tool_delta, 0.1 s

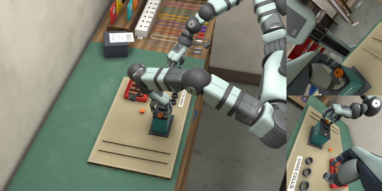R 162 1238 1557, 1 100 -1, -75 0 -66, 13, tips 12 22 104, 13 57 106, 6 37 62, -8 34 55. L 90 1271 1328, 0 100 0, -98 0 21, 28, tips 13 -20 105, 20 -60 105, 5 -60 105, -8 -35 49. Base. Camera 2236, 1 66 75, 100 -2 0

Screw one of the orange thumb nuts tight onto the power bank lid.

R500500500500500500499t500500500i500500500m500499500r500500500 L500499500501500446501t500501500i500500500m500500500r500501505 B500500500
